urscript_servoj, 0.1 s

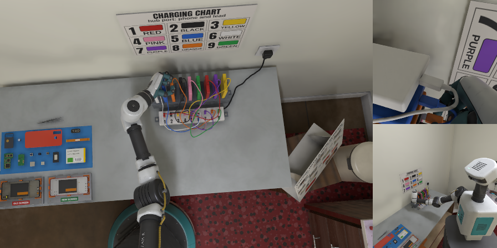R joints 36 28 45 -46 -62 16, 493 -658 1006, -46 -74 -50, 83 -55 6, 1, tips 16 35 106, 19 57 107, 6 45 63, -10 43 56, -22 42 51. Torso joints 430. Base. Camera 193 -476 2091, 13 -10 -99, -65 -76 -1
servoj([0.6365, 0.4864, 0.7864, -0.7999, -1.0873, 0.2790])
rq_move(254)
set_thumb([0.016, 0.035, 0.106])
set_index([0.019, 0.057, 0.107])
set_middle([0.006, 0.045, 0.063])
set_ring([-0.010, 0.043, 0.056])
set_little([-0.022, 0.042, 0.051])
set_torso([0.430])
set_base([0.000, 0.000, 0.0000])

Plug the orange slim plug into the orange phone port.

servoj([0.6418, 0.4839, 0.7668, -0.8116, -1.0802, 0.2913])
rq_move(255)
set_thumb([0.018, 0.046, 0.100])
set_index([0.021, 0.046, 0.100])
set_middle([0.006, 0.044, 0.063])
set_ring([-0.011, 0.042, 0.056])
set_little([-0.021, 0.041, 0.052])
set_base([0.000, 0.000, 0.0001])
